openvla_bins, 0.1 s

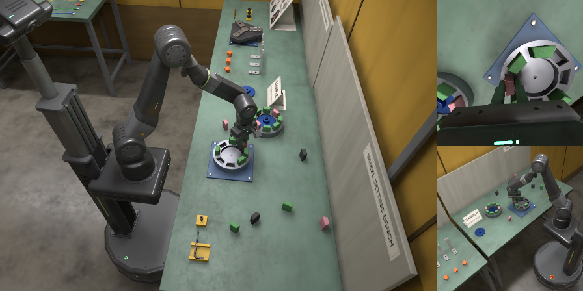R 106 -6 1319, 1 64 77, -78 49 -39, 20. Base. Camera 1949, 0 -64 -77

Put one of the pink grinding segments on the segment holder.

128 128 128 128 128 128 93 128 128 128
